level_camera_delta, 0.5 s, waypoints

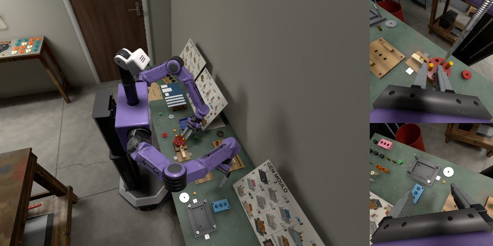R 189 967 405, -33 83 -45, -80 0 60, 94. L 45 1054 735, -52 64 -56, -74 0 68, 24. Base. Camera 1171, 3 78 63, 100 -4 0

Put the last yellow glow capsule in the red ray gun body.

R500500501 L458495682503545495500 B500500500
